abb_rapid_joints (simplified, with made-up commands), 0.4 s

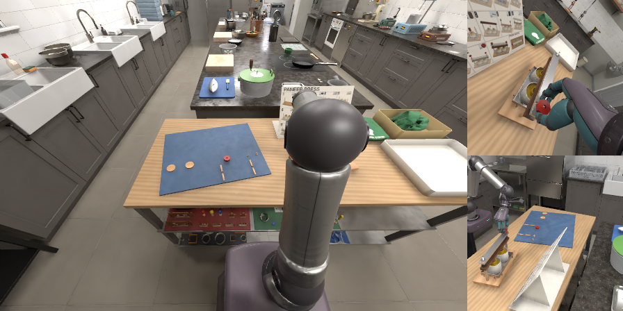R joints -13 22 -31 91 -27 58 80, 528 -190 1040, 0 1 -100, 13 -99 -1, 27, tips 17 26 124, 24 68 125, 6 68 125, -10 43 56, -22 41 51. Torso joints 627. Base. Head 0 48. Camera 22 154 1511, 67 0 -74, 0 -100 0
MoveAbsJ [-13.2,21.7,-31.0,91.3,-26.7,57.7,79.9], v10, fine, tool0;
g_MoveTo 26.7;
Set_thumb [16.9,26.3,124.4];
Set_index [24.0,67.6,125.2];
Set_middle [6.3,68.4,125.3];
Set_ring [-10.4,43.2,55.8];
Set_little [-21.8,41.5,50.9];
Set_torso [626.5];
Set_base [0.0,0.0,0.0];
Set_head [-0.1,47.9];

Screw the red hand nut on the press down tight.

MoveAbsJ [-14.7,27.9,-33.8,83.9,-23.2,70.7,93.6], v80, fine, tool0;
g_MoveTo 30.8;
Set_thumb [16.8,23.5,124.6];
Set_index [24.1,70.6,125.3];
Set_middle [6.4,71.5,125.5];
Set_ring [-10.2,42.7,55.8];
Set_little [-21.4,41.4,50.9];
